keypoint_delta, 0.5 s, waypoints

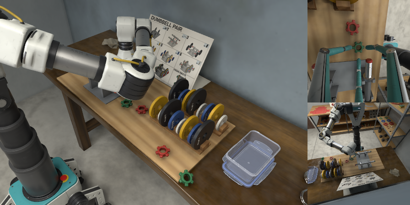R -125 706 880, -4 98 -17, -97 -8 -23, 51, tips 0 -32 200, 27 16 199, -27 16 200. Base. Camera 797, 0 66 75, 100 0 0

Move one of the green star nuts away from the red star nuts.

R494564492490499497510501503t500506500i494496499m507496499 B500500500
